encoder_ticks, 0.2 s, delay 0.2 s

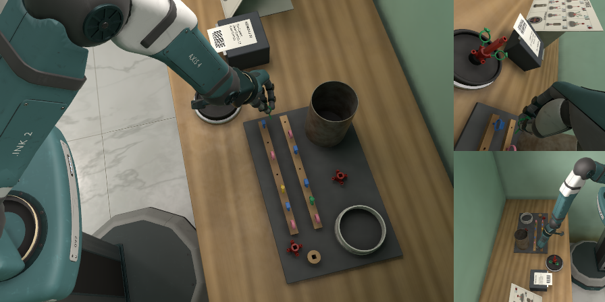R joints -27 50 113 -19 -43, 536 227 99, 28 -32 -91, 49 86 -15, 0, tips 15 43 124, 24 53 126, 6 53 125. Torso joints 791. Base. Camera 418 -187 945, 1 36 -93, 97 -22 -8
1744,2622,3336,1831,1560,0,15,43,124,24,53,126,6,53,125,791,0,0,2048

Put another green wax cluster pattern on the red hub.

1713,2600,3349,1893,1395,0,15,47,123,23,49,124,6,50,123,791,0,0,2048
